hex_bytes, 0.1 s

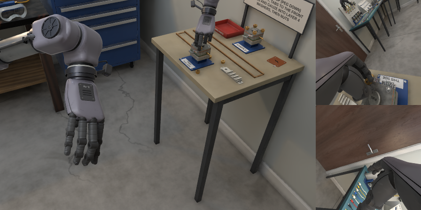R -159 506 440, -36 87 -34, 56 -9 -82, 96, tips 15 -12 123, 26 105 124, 5 106 125, -16 106 122, -40 102 103. L 204 693 1197, -1 100 1, 29 0 96, 12, tips 15 -31 123, 21 -49 119, 5 -68 126, -12 -42 58, -28 -39 53. Base. Camera 797, 2 66 75, 100 -3 0

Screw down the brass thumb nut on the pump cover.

8008008008008008000008008008008008008008008008008008008008008008008047F28017F98025AFAC98097F18018027C97FF80080080080280B819800800800800800800
